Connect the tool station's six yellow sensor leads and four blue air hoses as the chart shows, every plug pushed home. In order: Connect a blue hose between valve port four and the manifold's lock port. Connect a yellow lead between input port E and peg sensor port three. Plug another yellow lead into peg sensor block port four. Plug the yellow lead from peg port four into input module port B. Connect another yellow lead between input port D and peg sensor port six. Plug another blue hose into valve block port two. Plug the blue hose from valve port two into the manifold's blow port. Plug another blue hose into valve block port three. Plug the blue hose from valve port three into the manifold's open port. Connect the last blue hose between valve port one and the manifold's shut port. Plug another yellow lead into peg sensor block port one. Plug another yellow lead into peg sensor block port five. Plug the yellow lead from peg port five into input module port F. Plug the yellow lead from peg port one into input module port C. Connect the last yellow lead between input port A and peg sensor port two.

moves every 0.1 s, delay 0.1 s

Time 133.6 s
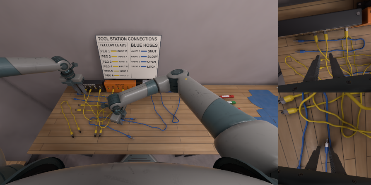C553 R468675314500600500530499595022e549588332 L390650360500600500600500500030e352545293 E500552

hold
hold
hold
hold
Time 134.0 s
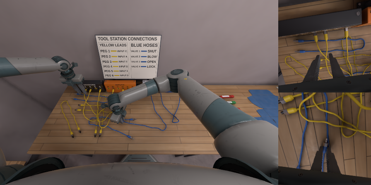C553 R468675314500600501530499595012e549588332 L390650360500600500600500500030e352545293 E500552

R501485499
R503468499
R511448503500503500500e512467512
R522437506500506500500e522461513
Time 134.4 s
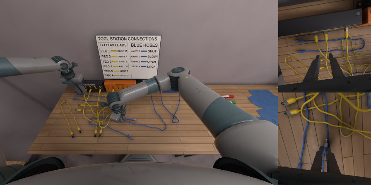C553 R469667314500600501531499595012e550583334 L390650360500600500600500500030e353545293 E500552

R540439512500511500500e541460512
R554448517499515500500
R567460521499519500500
R573469524499521500500
